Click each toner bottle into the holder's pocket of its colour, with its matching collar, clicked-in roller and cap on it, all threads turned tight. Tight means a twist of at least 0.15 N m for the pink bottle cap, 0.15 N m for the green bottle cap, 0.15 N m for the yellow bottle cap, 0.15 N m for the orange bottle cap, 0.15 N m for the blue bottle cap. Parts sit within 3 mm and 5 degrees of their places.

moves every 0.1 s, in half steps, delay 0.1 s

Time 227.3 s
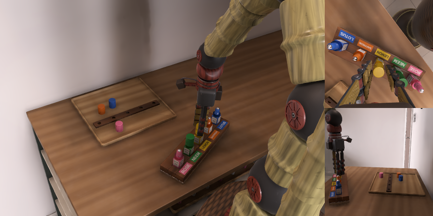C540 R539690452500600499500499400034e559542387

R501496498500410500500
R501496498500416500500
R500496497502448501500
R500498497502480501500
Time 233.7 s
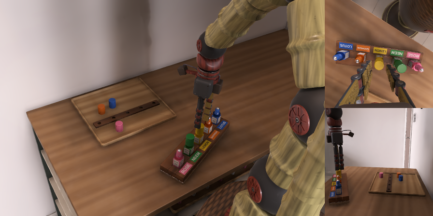C540 R537681454500600500466500406036e560540381

R406498543500402500500
R399510548500402500500
R399518545500404500500
R400520544500404503500
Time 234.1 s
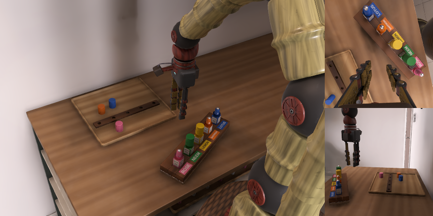C540 R519680463501600500537499407039e552543391

R399520545500402503500
R400520547500402503500
R400522547500402503500
R399522548502404504500
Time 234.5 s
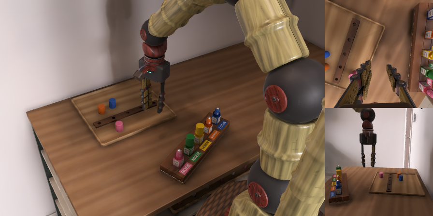C540 R494686474501600499593498464039e536553406

R397522547502404504500
R399522545503402503500
R399522545502402501500
R402522545500402503500
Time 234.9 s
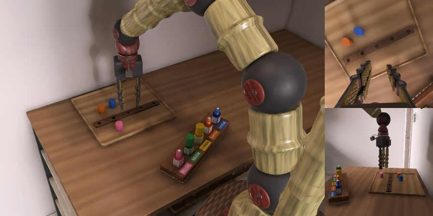C540 R474690483501600499596499526039e526562414

R407520545500404503500
R421520538502404504500
R439522529502406504500
R462524517503428503500
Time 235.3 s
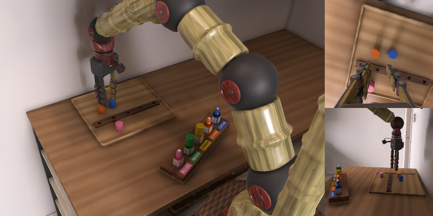C540 R454696493501600499555500584039e514575422

R482522509502452501500
R496512502502476501500
R500502500
hold
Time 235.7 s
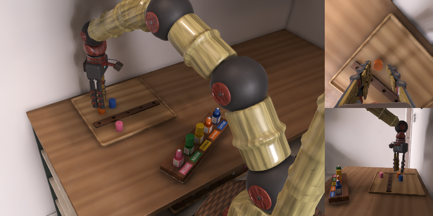C540 R449701495501600499518501598039e510581425

hold
R501500496
R502506494
R502524494
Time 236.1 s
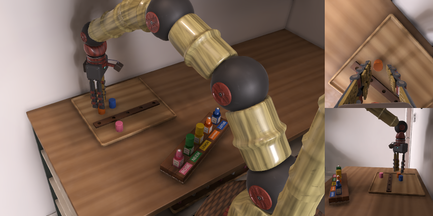C540 R449701495500600500518500598039e509582425

R503540497
R503536497
R501514498
R501498498
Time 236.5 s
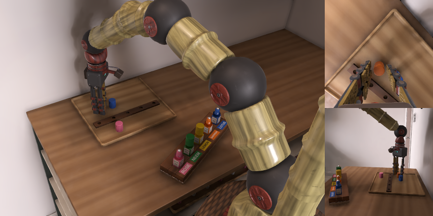C540 R449709495501600499518500598039e508585426

hold
R501496498500500500481
hold
hold
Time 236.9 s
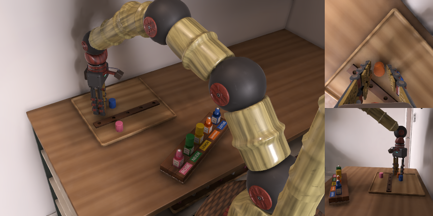C540 R449708495501600500518500598039e508585426

hold
hold
hold
hold
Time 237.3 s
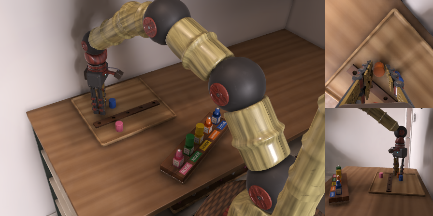C540 R449708495501600500518500598026e508585426

hold
hold
R501496498502500501493
R501496498502500501504
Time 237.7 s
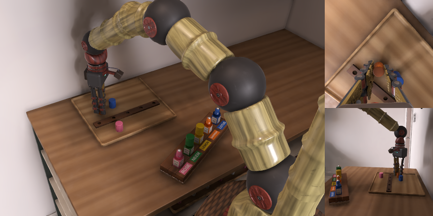C540 R449708495501600500518500598025e508585426

hold
hold
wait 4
R503464497
R505434497500496500500
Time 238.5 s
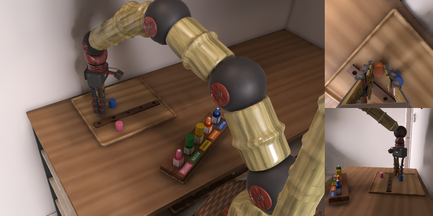C540 R449708495500600500518500598025e508585426

R521422494500482500500
R547438485498466499500
R576454478500456500500
R601466470500450500500
